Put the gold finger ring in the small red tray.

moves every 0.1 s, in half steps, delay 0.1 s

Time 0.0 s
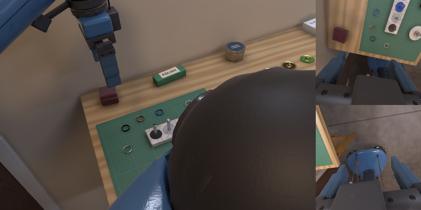C544 R510580263500600500541500409094e451544213 L466580362500600500541500409094e408543312

hold
B503499495
B509496483
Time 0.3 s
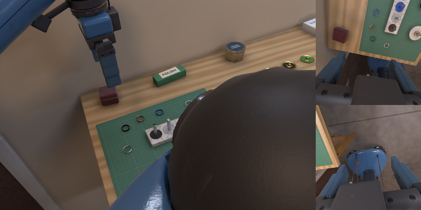C544 R510579262500600500541500409094e452544212 L467579361500600500540500409094e409543312

L503500499 B517493469
B522490461
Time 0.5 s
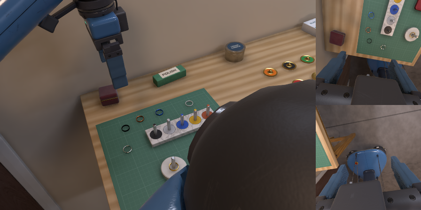C544 R512579259501600500538500407094e453544211 L472579359501600500538500407094e412543311

B523489459
B520491464
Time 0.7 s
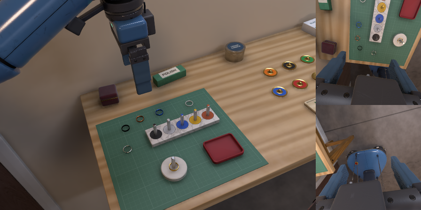C544 R520579251500600500532500405094e456544208 L486580353500600500532500405094e421543310

B513495475
hold
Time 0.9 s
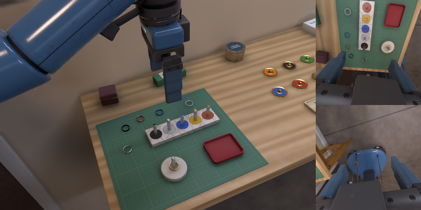C544 R527580243499600500527501404094e460544204 L499580348499600500527500404094e431543308

hold
hold
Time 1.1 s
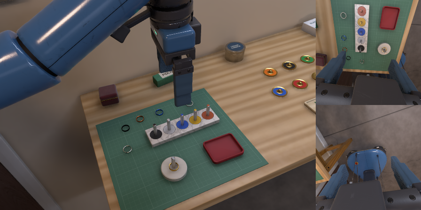C544 R527580242499600501526501403094e461544202 L500580347499600500526500403094e434543307

hold
hold
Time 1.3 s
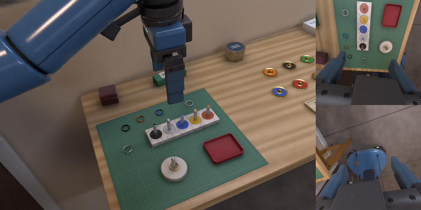C544 R524579243500600500526500404094e460544203 L497579348500600500526500404094e433543307

hold
hold
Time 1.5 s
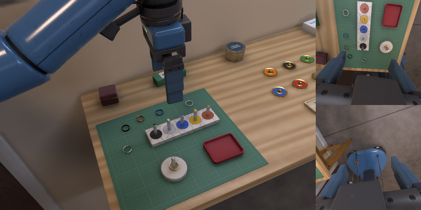C544 R526580243500600500526500404094e460544203 L499580347500600500526500403094e433543307

R498498499
hold
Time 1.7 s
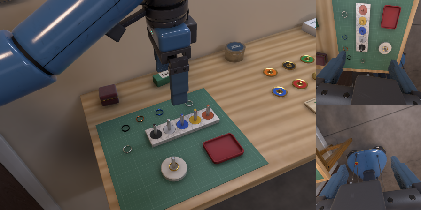C544 R527580242500600500526500403094e461544202 L500580347500600500526500403094e433543307

hold
L497510480500498500488
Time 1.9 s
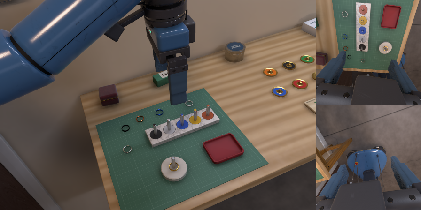C544 R526579243500600500526500404094e461544202 L499580347500600500526500403094e433543307

L500524457500496500469
L499540441500496500500
